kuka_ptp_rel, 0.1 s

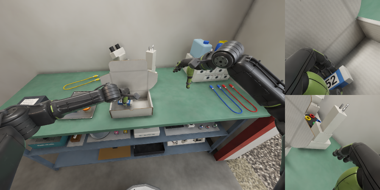R joints 68 57 -45 109 63 -75 28, 544 -254 211, 20 7 -98, 94 26 21, 96, tips 15 -12 123, 21 106 124, 4 106 125, -13 107 122, -28 104 102. L joints 76 28 -85 98 38 -66 64, 567 38 45, 13 -3 -99, -96 24 -13, 28, tips 16 -26 124, 21 -68 125, 4 -68 125, -13 -67 121, -27 -65 109. Torso joints 321. Base. Camera 106 -10 516, 73 -8 -68, -10 -99 0

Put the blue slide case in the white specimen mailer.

R: PTP_REL {A1 -0.05, A2 0.07, A3 0.03, A4 -0.03, A5 0.06, A6 0.08, A7 -0.06}
L: PTP_REL {A1 -0.24, A2 -2.02, A3 0.03, A4 -0.52, A5 -1.48, A6 -2.08, A7 2.27}
L: GRIP(13.2)
